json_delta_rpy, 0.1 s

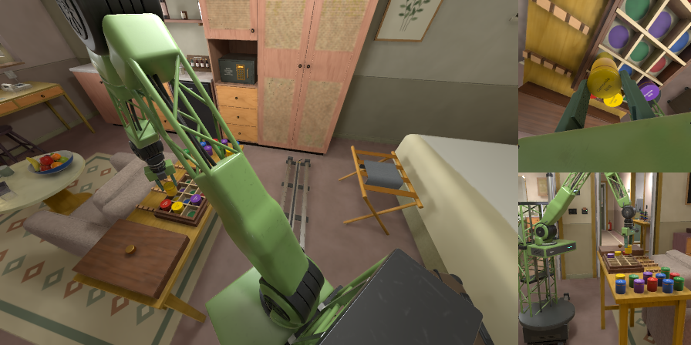R 710 176 116, 0 0 -100, -8 -100 0, 49. Base. Camera 7 147 754, 58 -42 -70, -59 -81 0

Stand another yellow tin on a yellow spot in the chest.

{"arm": {"position": {"x": -0.4, "y": -0.3, "z": -4.6}, "grip": 0.38}}
